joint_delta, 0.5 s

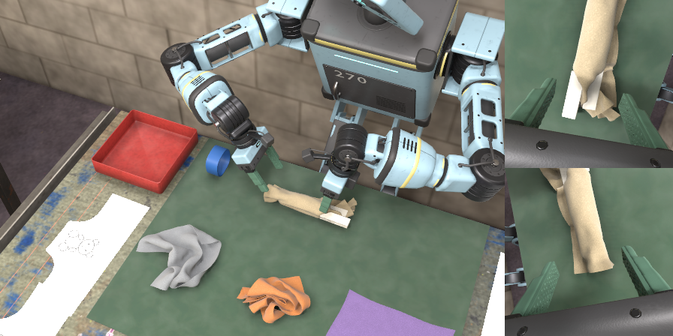R joints 97 48 -66 112 95 -77 -29, 472 -129 935, 0 50 -86, 100 -1 -1, 75. L joints 107 23 -74 103 86 -94 -12, 472 35 938, -1 -17 -99, -100 0 1, 75. Torso joints 394. Base. Camera 1405 322 2158, -58 -31 -75, -44 90 -3

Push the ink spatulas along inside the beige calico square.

R510520517499526480485500 L500555530530527495477500 B500500500
